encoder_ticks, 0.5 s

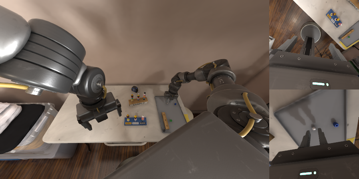R joints 75 62 -122 78 -44 2 -38, 425 -571 51, 0 0 -100, -56 -83 0, 26. L joints 144 -6 -114 126 -35 27 -136, 317 -10 430, 0 0 -100, 0 -100 0, 110. Torso joints 823. Base. Camera 120 -38 779, 60 -32 -73, -47 -88 0
2905,2758,656,2932,1545,2071,1617,26,3684,1976,751,3480,1655,2361,506,110,823,0,0,2048

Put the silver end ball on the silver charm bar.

2853,2725,660,2878,1586,2085,1614,26,3684,1976,751,3480,1655,2361,506,110,823,0,0,2048
